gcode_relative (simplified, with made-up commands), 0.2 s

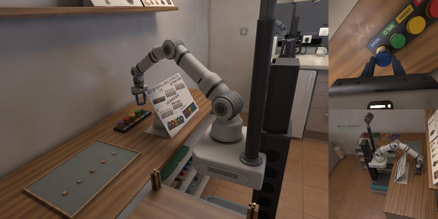R 691 -184 93, 0 0 -100, 63 78 0, 40. Base. Camera -135 900 625, 47 -79 -40, -87 -48 -8

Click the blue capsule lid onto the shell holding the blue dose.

G91 G1 X-0.8 Y-0.3 Z-14.3 A0.0 B0.0 C0.0 S29.7
